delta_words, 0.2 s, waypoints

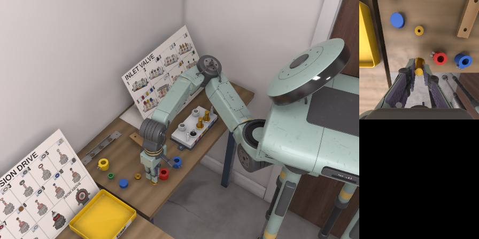R -70 1324 909, -1 100 0, 58 0 82, 17. Base. Camera 2178, 1 75 66, 100 -2 0

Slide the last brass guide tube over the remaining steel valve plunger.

R right 24 up 14 away 41 tipaway 0 close 9 B500500500
